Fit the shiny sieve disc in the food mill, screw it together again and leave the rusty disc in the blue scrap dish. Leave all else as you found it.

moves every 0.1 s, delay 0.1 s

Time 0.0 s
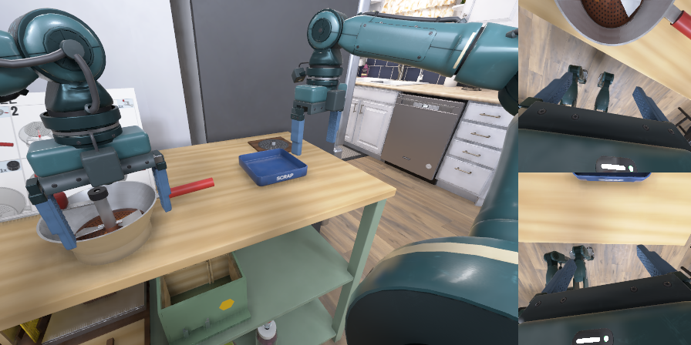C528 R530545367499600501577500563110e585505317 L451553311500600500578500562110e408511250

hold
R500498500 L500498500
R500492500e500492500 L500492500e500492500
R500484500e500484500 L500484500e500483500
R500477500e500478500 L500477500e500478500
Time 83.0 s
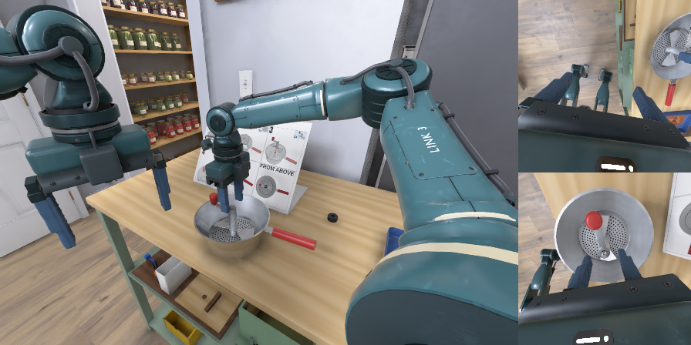C528 R482582365501600500549499587048e549513338 L451552311500600500578500562110e409510250

R548494513499486500500
R553506515499485500500
R555512515500483500500
R555512515500482500500e542525491
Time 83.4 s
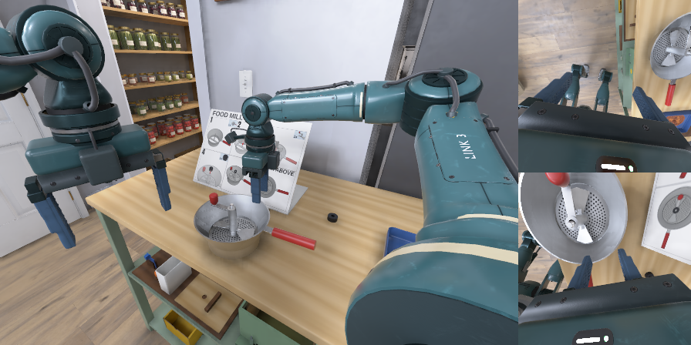C528 R503580371500600500530500595048e565516336 L451552311500600500578500562110e409510250

R553512515500482500500e538527490
R554513515500482500500
R554513515500481500500
R554513515500480500500
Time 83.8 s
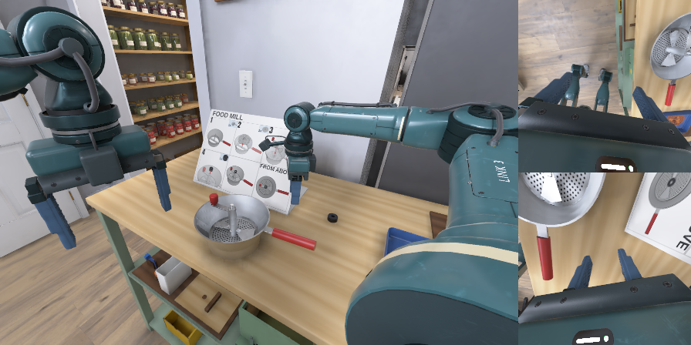C528 R526586377500600500503500600048e582527331 L451553311500600500578500562110e408510250

R553513515500480499500
R550513514500481499500
R542514512500482500500
R534516510500482500500
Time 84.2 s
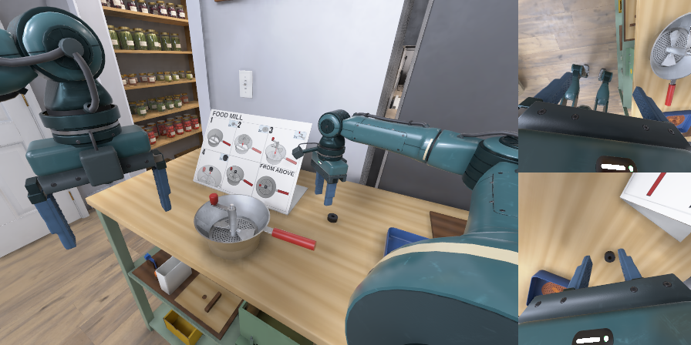C528 R548592383500600500475500597048e593538325 L451553311500600500578500562110e408511250

R521515507501483500500
R513514504501483500500
R506510502500485499500
R502507501500487500500
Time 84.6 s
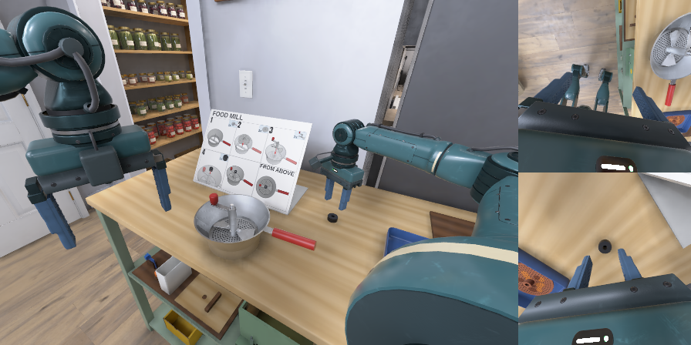C528 R556598386500600500452500588048e596543322 L451553311500600500578500562110e408510250

R500504500500492500500
hold
hold
hold
R500511500
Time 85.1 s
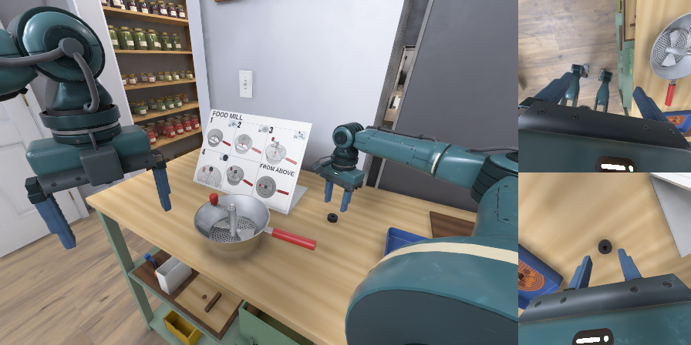C528 R556600386500600500444500583048e596543322 L451553311500600500578500562110e408510250

R500523500500501500500
R500528500
R500524500
R500518500501500500500
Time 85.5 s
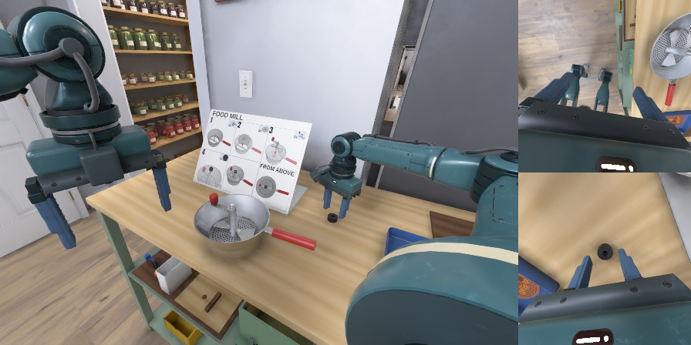C528 R556607386500600500444500583048e595543323 L451553311500600500578500562110e408510250

R500511500
R500505500
hold
hold
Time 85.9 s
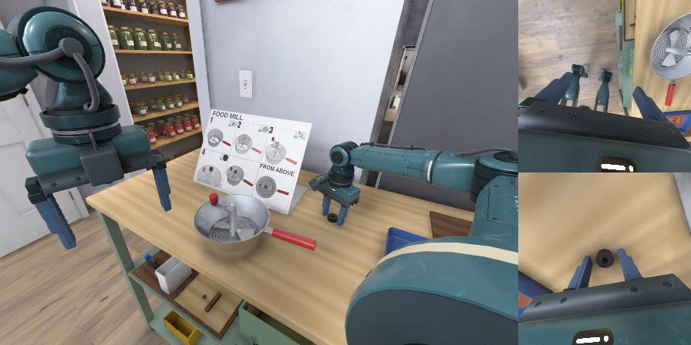C528 R556613386500600500444500583048e595543323 L451553311500600500578500562110e408510250

R500500500500500500472
hold
hold
hold
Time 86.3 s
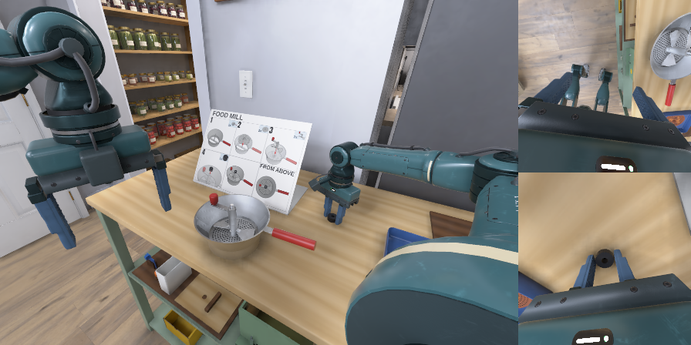C528 R556613386500600500444500583030e595543323 L451553311500600500578500562110e408510250

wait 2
R500499500
R500495500
R498489500500498500500
R492481498500490500500
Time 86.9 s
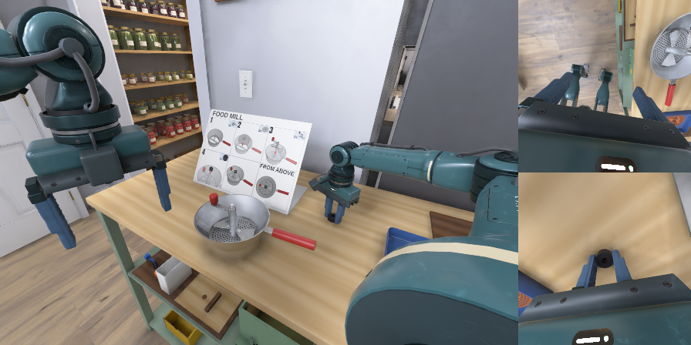C528 R556612386500600500444500583029e595543323 L451553311500600500578500562110e408510250

R483473495500480500500
R470470492500473500500
R459472489499470500500e487483511
R452474487499469500500
